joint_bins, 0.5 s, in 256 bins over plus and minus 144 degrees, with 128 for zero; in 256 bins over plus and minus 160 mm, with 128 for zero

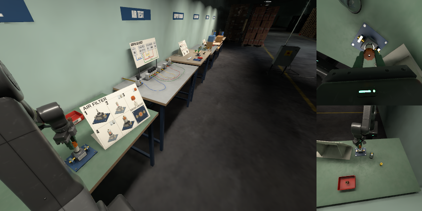R joints 4 31 93 0 55 125, 505 -94 122, 0 0 -100, 78 -62 0, 32. Torso joints 479. Base. Camera -113 -68 677, 51 -63 -58, -77 -63 0

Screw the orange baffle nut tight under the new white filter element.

128 128 128 128 128 135 1 128 128 128 128
